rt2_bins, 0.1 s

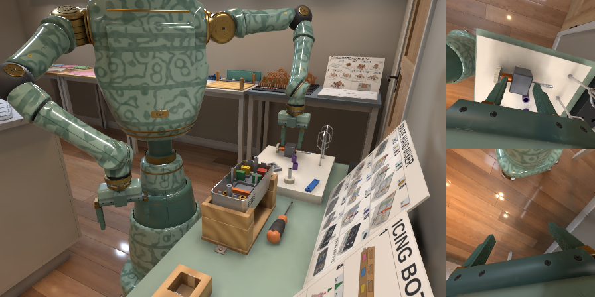R 386 -139 774, 0 0 -100, 0 100 0, 110. L 218 479 882, 0 -1 -100, 67 75 0, 53. Base. Camera 1118 -67 1283, -88 27 -38, 29 96 0

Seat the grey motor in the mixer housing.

0 128 128 128 128 128 128 0 128 128 127 128 128 128 133 128 128 128
